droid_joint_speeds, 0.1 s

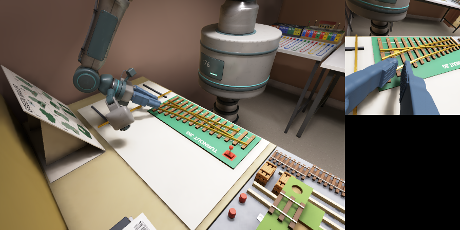R joints 1 74 72 15 89 9, 477 52 741, -80 27 -54, 32 95 0, 11. Torso joints 172. Base. Camera 744 575 1126, -43 -67 -60, -83 56 -2

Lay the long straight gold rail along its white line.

[-0.05, 0.15, -0.40, -0.50, 0.30, -0.30, 0.88, 0.000, 0.000, 0.000, 0.00]
